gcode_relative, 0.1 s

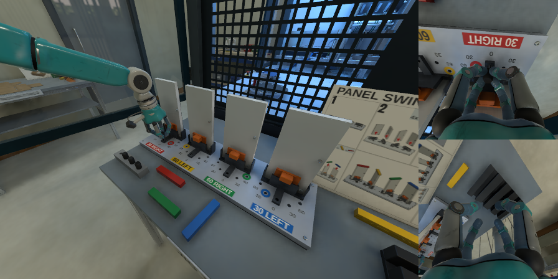R 345 -328 217, 0 0 -100, -98 21 0, 36, tips 0 -24 123, 25 0 123, 0 25 123, -25 0 123. L 497 406 56, 13 -8 -99, -60 79 -15, 11, tips 0 12 122, 11 0 122, 0 -12 122, -12 0 122. Base. Head 25 37. Camera 155 37 375, 73 34 -60, 42 -91 0

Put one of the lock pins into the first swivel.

T1 G91 G1 X0.0 Y0.0 Z0.0 A0.0 B0.0 C0.0 S36.6
T2 G91 G1 X0.1 Y-2.0 Z-0.1 A0.1 B0.0 C2.4 S0.1
